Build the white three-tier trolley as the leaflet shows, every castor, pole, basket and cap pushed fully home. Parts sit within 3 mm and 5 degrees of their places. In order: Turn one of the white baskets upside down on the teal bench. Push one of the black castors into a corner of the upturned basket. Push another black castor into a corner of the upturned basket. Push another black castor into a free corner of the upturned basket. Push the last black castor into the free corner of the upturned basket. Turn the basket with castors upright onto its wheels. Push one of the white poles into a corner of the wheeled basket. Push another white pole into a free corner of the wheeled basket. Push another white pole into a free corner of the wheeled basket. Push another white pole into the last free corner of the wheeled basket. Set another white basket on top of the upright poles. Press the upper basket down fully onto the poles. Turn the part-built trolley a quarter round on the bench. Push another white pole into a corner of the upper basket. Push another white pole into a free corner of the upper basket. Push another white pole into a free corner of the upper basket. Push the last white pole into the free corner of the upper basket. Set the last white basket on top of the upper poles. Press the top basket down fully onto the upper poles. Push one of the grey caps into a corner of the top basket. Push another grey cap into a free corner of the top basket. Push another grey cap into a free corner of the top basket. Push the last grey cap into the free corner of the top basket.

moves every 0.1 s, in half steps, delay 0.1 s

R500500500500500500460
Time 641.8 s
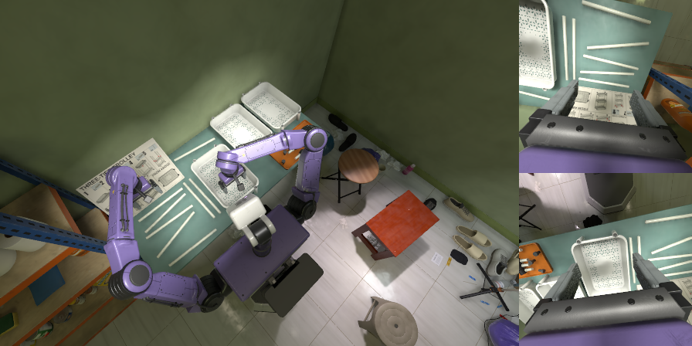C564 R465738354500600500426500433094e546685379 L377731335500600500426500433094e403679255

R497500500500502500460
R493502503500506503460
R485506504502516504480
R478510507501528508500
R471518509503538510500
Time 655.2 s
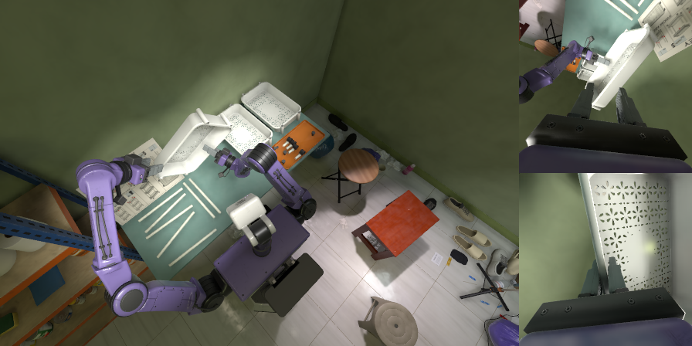C564 R425744409414473544480439423015e497684357 L407674345527577558411496546042e402679246

R530506458541468490500e491510506 L578524511511546478500
R530508458540466492500e500508514 L578526511511546478500
R529508455539464490500e513506526 L576526507509546477500
R528510454537462492500e520504534 L574526506507548476500
R531510453537460492500 L574526506506548475500
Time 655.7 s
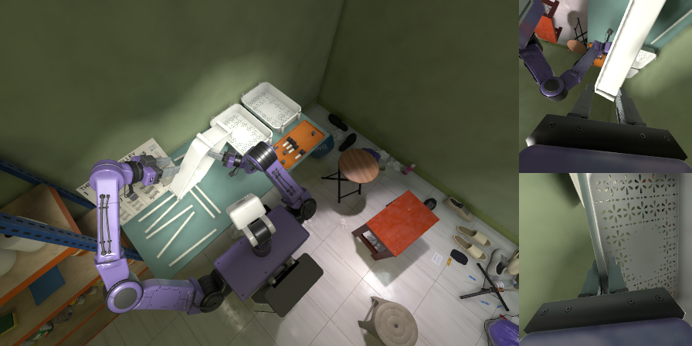C564 R430745401406471517494463407015e497685359 L421678347553568551428503570042e396684247

R531512453535458493500 L575528504504550473500
R529510455532460493500 L574530506503550475500
R528510454529458494500 L572530502501550474500
R528512454528458495500 L570528501500548476500
R529512452525456496500 L570528501498548474500
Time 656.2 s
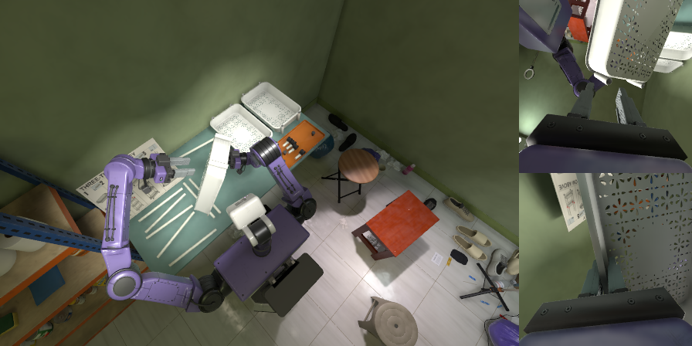C564 R436748392404476485519485403015e501686364 L435684348576557531455511589042e392690255

R531512453522458496500 L569528500497548476500
R531512456521460495500 L566528500496546478500
R525510464515468496500 L554524499497538483500
R518506474511476498500 L543520498498528486500
R510504483
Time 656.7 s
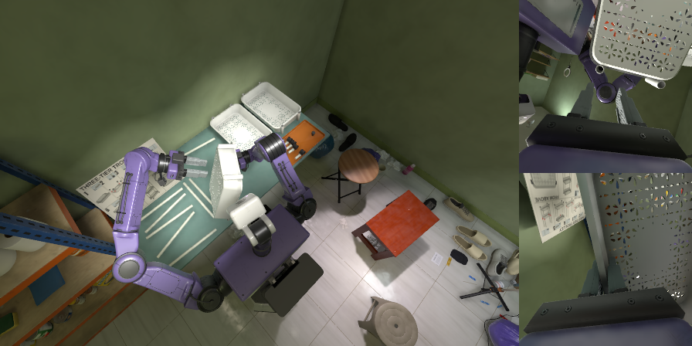C564 R441750384411483458543498410015e506686369 L447689348589545506484517597042e391695266

L514506498
R501500496
R500498497498498499500
hold
R500498500
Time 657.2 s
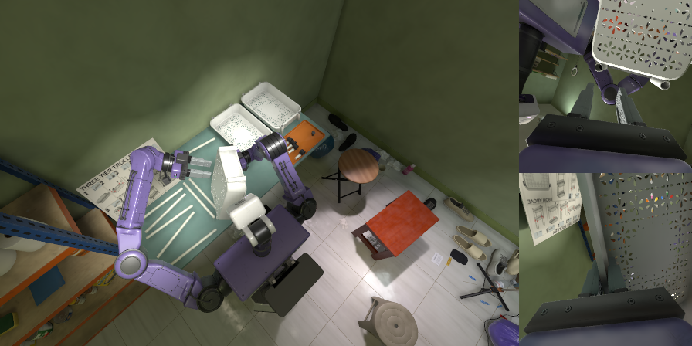C564 R442751382413484454547500412015e507686370 L449690348590543502490518598042e391696269

hold
R500500500496500499500
hold
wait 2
R500498500 L496498499
L491496496503498500500
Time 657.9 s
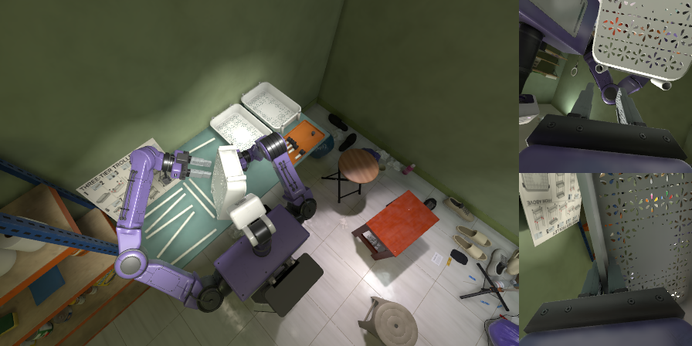C564 R442751382413484454547499412015e507686370 L449690348590543502490518598042e391696269

L492498490506494499500
L498504482510486497500
L515516469512480496500
L528524461516474494500
L538528460518472495500
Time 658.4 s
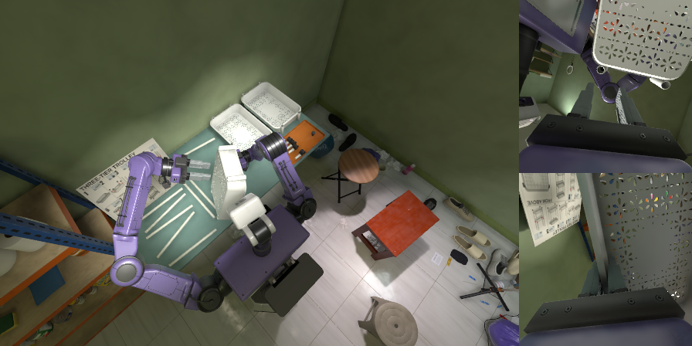C564 R442751383413484454547498412015e507686370 L449691346591541510483514598042e389697264

L539528466515474496500
L535524478511482498500
L525516488
L517510497503496500500
hold
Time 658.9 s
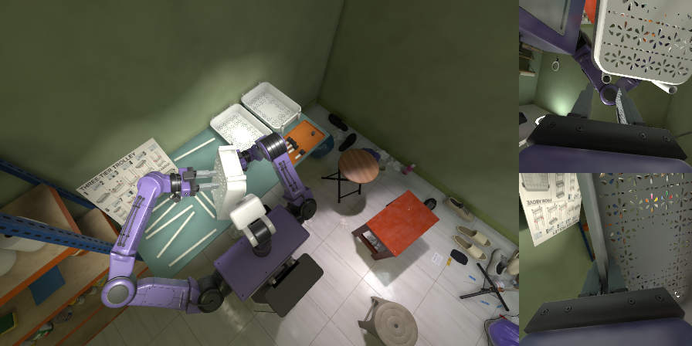C564 R442751382413484454547499412015e507686370 L456695341589538525471506595042e385699250

hold
hold
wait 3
L509502504
L523506509
L543514516498500499500
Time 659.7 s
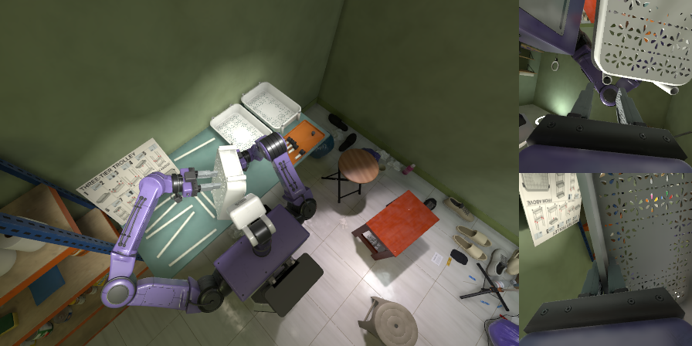C564 R442751382413484454547499412015e507686370 L457696341589537525470506595042e385699249

L558522522
L568528521
L571528521
L566526517
L558522514
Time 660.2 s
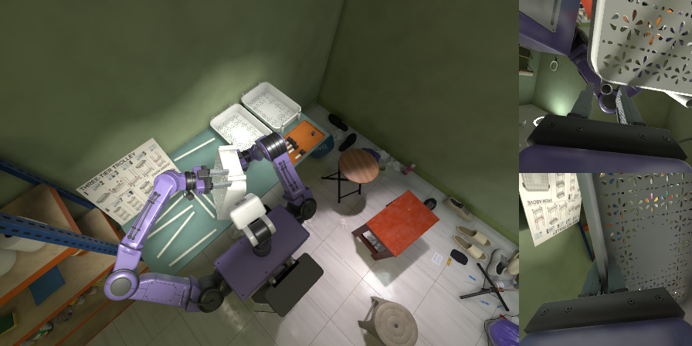C564 R442751382413484454547499412015e507686370 L466699344589537525471507595042e386697254

L545518512
L533514509
L521510505
hold
hold
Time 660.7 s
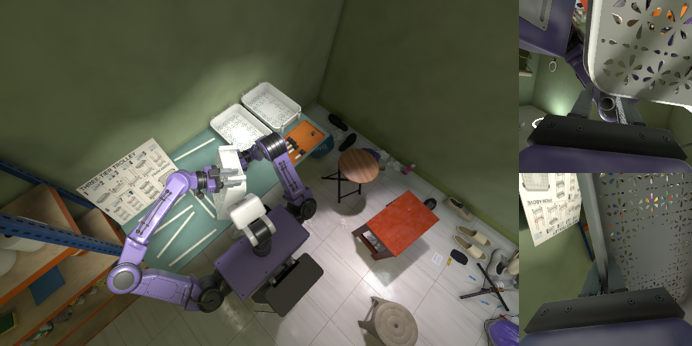C564 R442751382413484454547499412015e507686370 L475703347589537525470507595042e388695259

L503500500
hold
L500500500500502500460
L500500500500502500460
L500500500500500500463
L500498500500500500500
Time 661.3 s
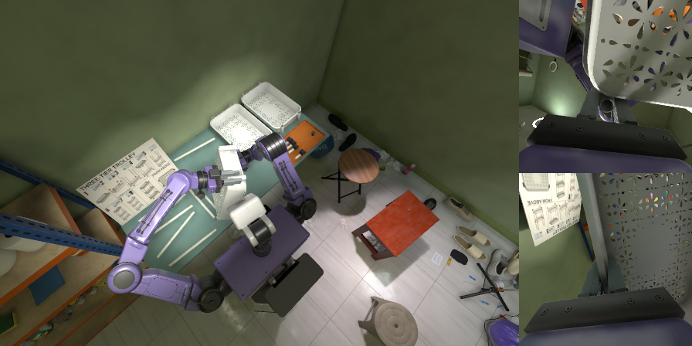C564 R442751382413484454547499412015e507686370 L475703347590537525471507595025e388695259

hold
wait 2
R501500498500500500521 L501500498
hold
hold
R500500500
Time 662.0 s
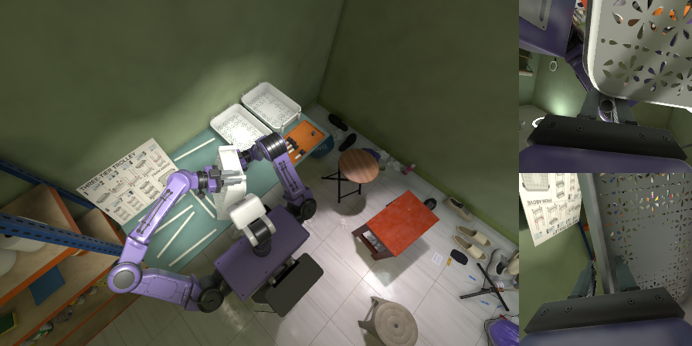C564 R442751382413484454547498412036e507686370 L476703347590537524471507595025e388696259

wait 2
R502500501
R511502505
R524504512
R547508523
R566512534e543506533
R574512537
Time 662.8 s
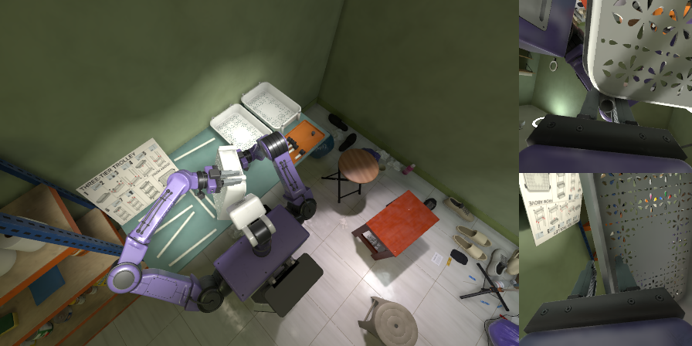C564 R445751384413484454547498412036e509686372 L475703347590537525471507595025e388696259

R568512536
R549508525
hold
hold
hold
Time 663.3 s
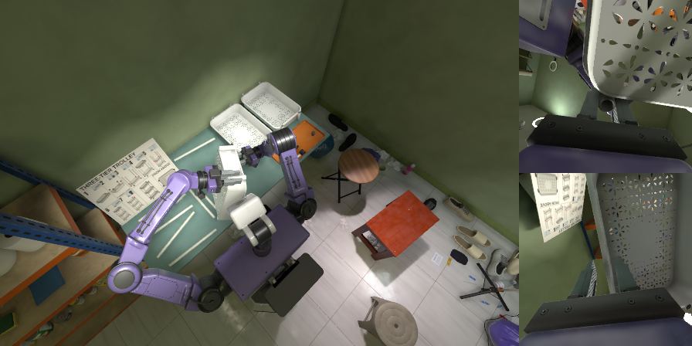C564 R456753390413484454547498412036e517688378 L476703347590537525471507595025e388696259

hold
hold
R500500503 L500498500499502504500
R501498508 L498498499500506507500
R503500520501500498500 L497504498500510514500
R505502531 L496518495498516520500
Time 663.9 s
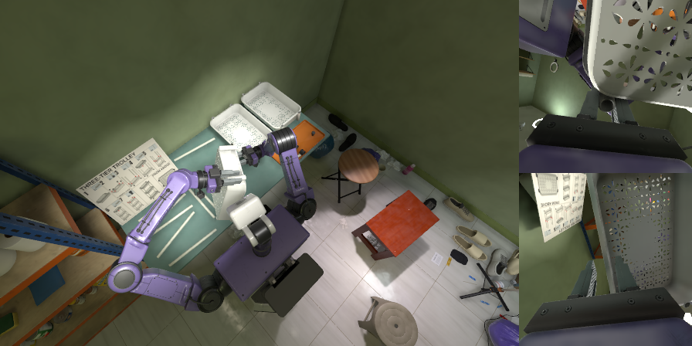C564 R456753390413484454547498412036e518688378 L475703347589539523472507596025e389695260

R507506542502498497500 L496540495498522528500
R509510550502498497500 L495562494499528533500
R510510556505496496500 L493580493501532537500
R510510559505496493500 L492590494501534540500
R510506559505496493500 L491594491501534540500
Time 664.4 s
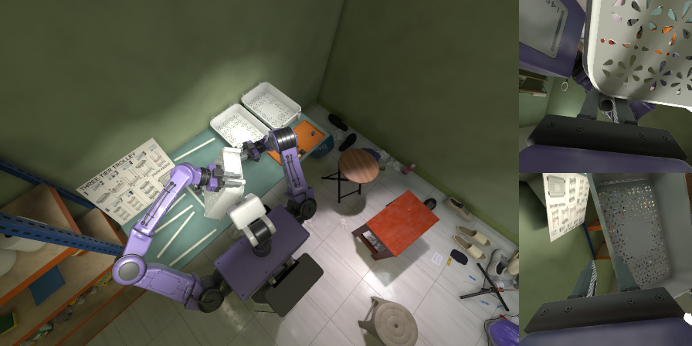C564 R458754399413487452548499412036e518691381 L474712346583555509486504599025e392693265

R512502560505496493500 L490594493503534541500
R513498558 L490592493504534542500
R513490558502498497500 L489592495507534542500e524496542
R512482555502498497500 L489590495510536541500
R512472552 L486590495510536541500
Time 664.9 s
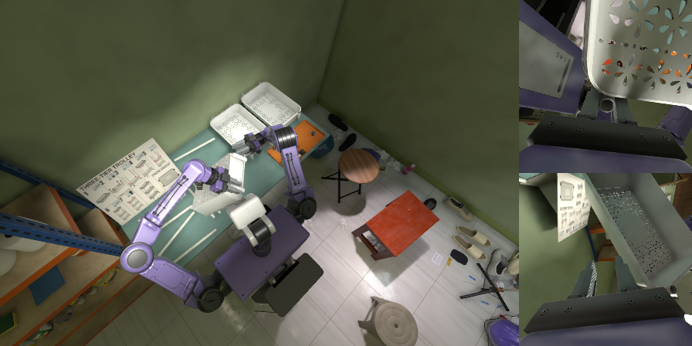C564 R460754410414491450550499414036e520695384 L473730344567574494508501600025e396692273

R510464544 L486590495511536540500
R511456537 L486588495513536541500
R511450530499502502500 L488588496514536539500
R508444523e506482487 L488586499517536539500
R508440516498502503500e504478483 L488586499517536539500
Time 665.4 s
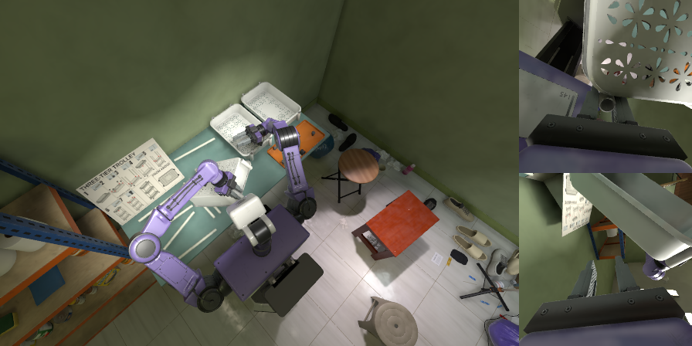C564 R462747418414492449551499414036e522695385 L470747344544589486531499595025e401692280

R506438509498502503500 L487584501518536537500
R505436503497504505500 L487584501519536535500
R503438500497504505500 L487584501519536535500
R503438495495504507500 L487582501522536535500
R503438492495504507500 L489582502523536533500e523502523
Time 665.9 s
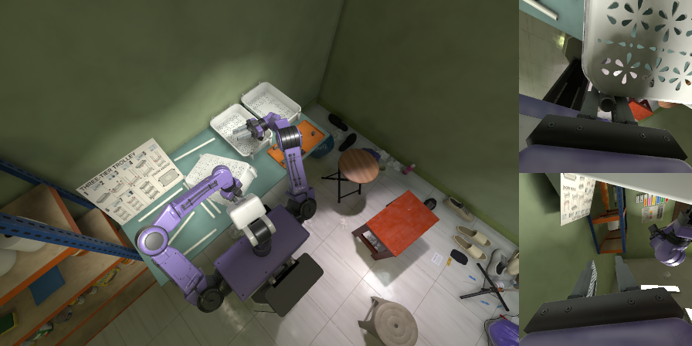C564 R463737419413489451549499413036e523690382 L468762344522597489551499586025e406692285

R502438490495504507500 L489580505524536532500e521504522
R501440488e516468474 L491576506524532529500e521504522
R501452488498502503500e519474479 L492564504522526525500e521502519
R500464490e522480486 L495546504516518519500
R502478494 L497528500511512512500
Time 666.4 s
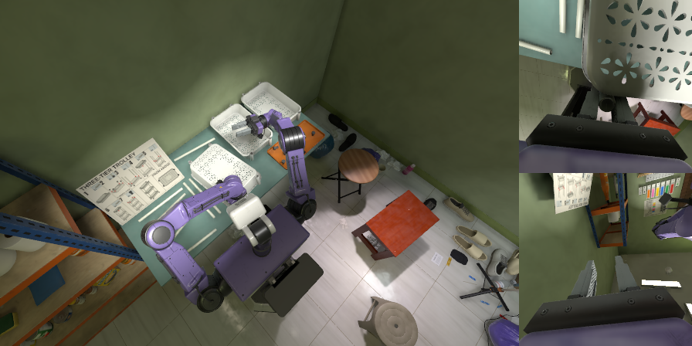C564 R463725418413485454547498412036e525684377 L466778345499600501570500571025e410692290

hold
hold
hold
hold
hold
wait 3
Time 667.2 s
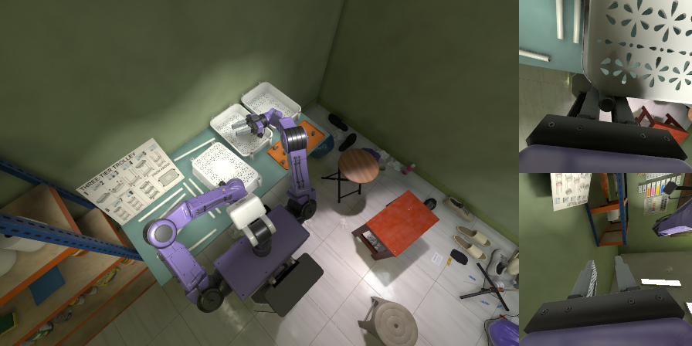C564 R464723417413485454547498412036e527683376 L466781345496600504573501568025e411692291

R500500497
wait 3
L498508503507502505500
R500500500 L497522505511506508500
L497544505514510512500
L498564503514510512500
L496578502
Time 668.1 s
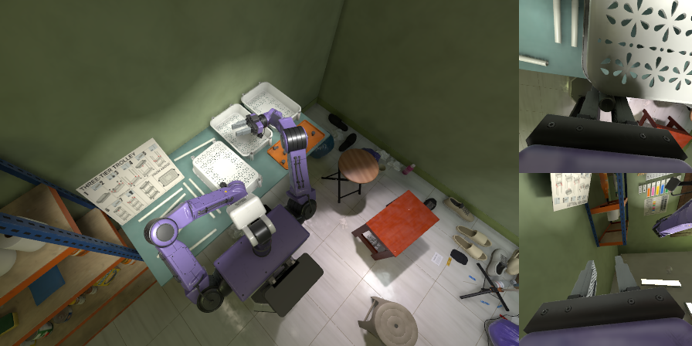C564 R463723417413485454547498412036e527683376 L466784346492599508575501566025e412692292

L499584502
L497586500e512534535
L500584500e512538535
L500572500
L500558500
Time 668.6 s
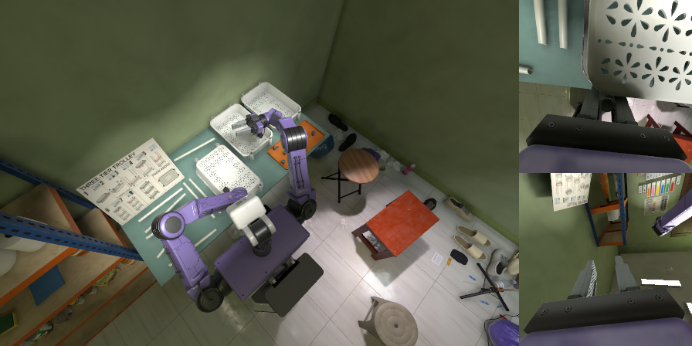C564 R463723417413485454547498412036e527683376 L465800346490599510577501564025e415697298

L500540500
L500524500
hold
hold
hold
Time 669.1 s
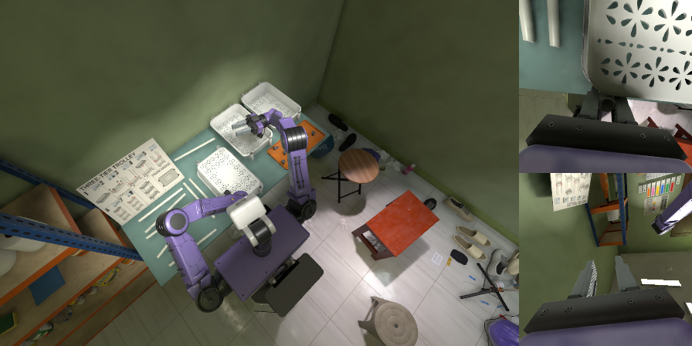C564 R464723417413485454547498412036e527683376 L465807346489599512576501564025e417701301

hold
L500502500
L500502500500500500510
L500500500500500500508
L500500500
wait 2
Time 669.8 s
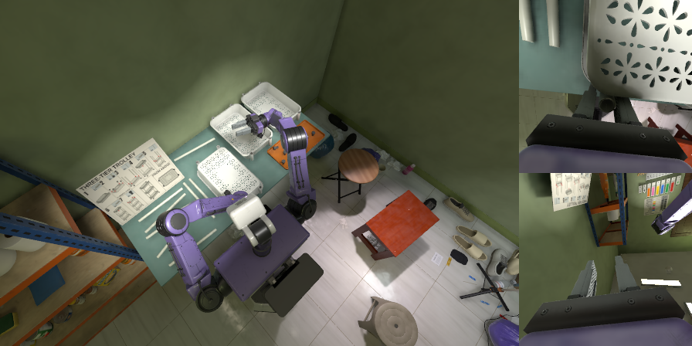C564 R464723417413485454547498412036e527683376 L465807346489599512576501564033e417701301

L500498500
hold
L501498498
L504496498
L507490493
L510478490
L510456490
L507434490
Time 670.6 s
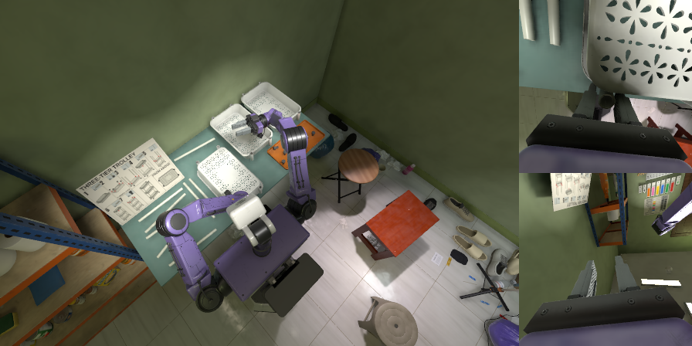C564 R463723417413485454547498412036e527683376 L466806345489599512577501564033e418700301

L505414493e485464465
L503408495
L502414497
L501428498
L501452498
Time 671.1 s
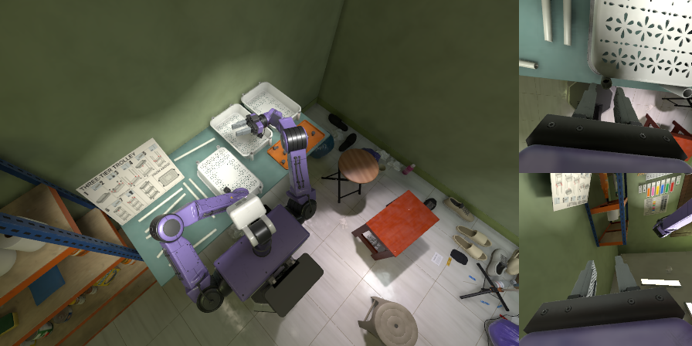C564 R463723417413485454547498412036e527683376 L467792344489599512577500564033e416693295

hold
hold
hold
hold
R502496501502500501508
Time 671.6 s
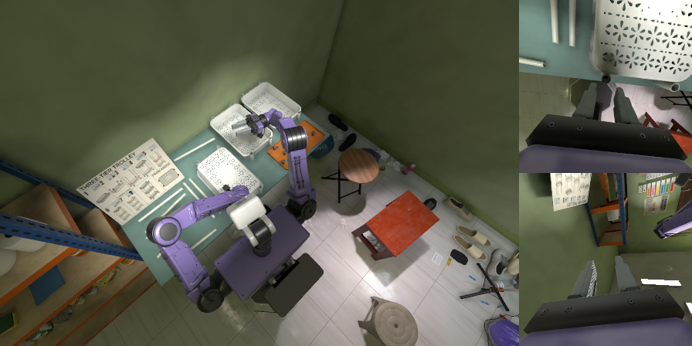C564 R464723417413485454547498412036e527683376 L467786344489599512577501564033e415691292

R504492505
R511486515
R519486525501502498500
R532494542502506494500
R543508557506512487500
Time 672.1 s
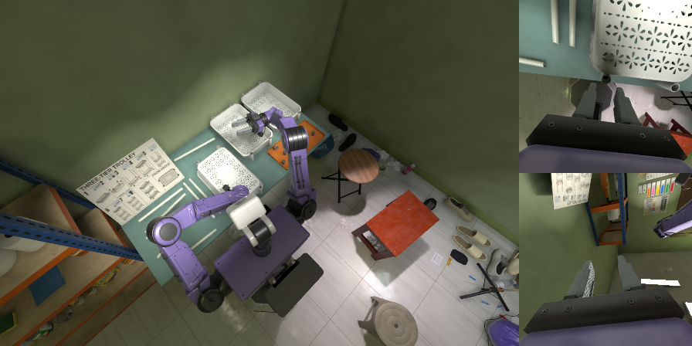C564 R465722419413485454547499412044e528683377 L467786344489599512577501564033e415691292

R556526574514520480500
R565540585521526473500
R573552591526528470500
R579560590529530466500e492518514
R584566589531528466500e495522518
